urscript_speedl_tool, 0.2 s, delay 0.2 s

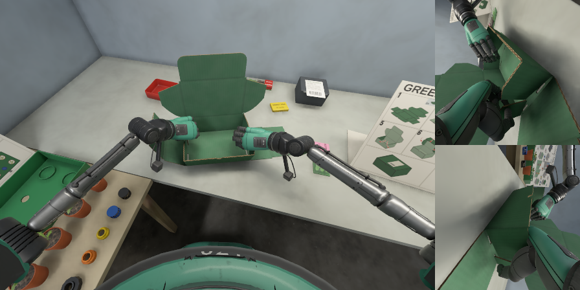R 109 529 408, -8 63 77, -99 0 -10, 43, tips 15 17 124, 21 76 126, 4 74 125, -12 77 122, -28 75 109. L -115 517 420, -15 77 62, -99 -7 -14, 0, tips 18 -37 106, 19 -50 108, 7 -45 63, -10 -42 56, -22 -42 51. Base. Head 1 51. Camera 569, 0 81 58, 100 0 0

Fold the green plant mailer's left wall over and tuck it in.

speedl(in_tool([-0.019, -0.003, 0.033, 0.00, 0.00, 0.00]), a=5) # right
rq_move(171) # right
set_thumb([0.000, 0.020, 0.000]) # right
set_index([0.000, -0.006, 0.000]) # right
set_middle([0.000, 0.000, 0.000]) # right
set_ring([0.000, -0.008, 0.000]) # right
set_little([0.000, 0.000, 0.000]) # right
speedl(in_tool([0.000, 0.000, 0.000, 0.00, 0.00, 0.00]), a=5) # left
rq_move(255) # left
set_thumb([0.000, 0.000, 0.000]) # left
set_index([0.000, 0.000, 0.000]) # left
set_middle([0.000, 0.000, 0.000]) # left
set_ring([0.000, 0.000, 0.000]) # left
set_little([0.000, 0.000, 0.000]) # left
set_base([0.000, 0.000, 0.00])
set_head([0.00, 0.00])
